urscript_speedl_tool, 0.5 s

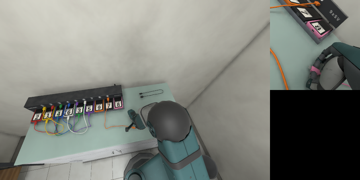R -31 789 278, -5 100 -1, -36 -1 93, 4, tips 17 32 106, 19 59 107, 7 44 64. Base. Head 60 55. Camera 784, 0 82 57, 100 0 0

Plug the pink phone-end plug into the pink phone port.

speedl(in_tool([0.007, 0.003, 0.000, -0.23, 0.75, 0.87]), a=5)
rq_move(241)
set_thumb([0.003, 0.000, 0.000])
set_index([0.000, 0.000, 0.000])
set_middle([0.000, 0.000, 0.000])
set_base([0.000, 0.000, 0.000])
set_head([0.00, 0.00])
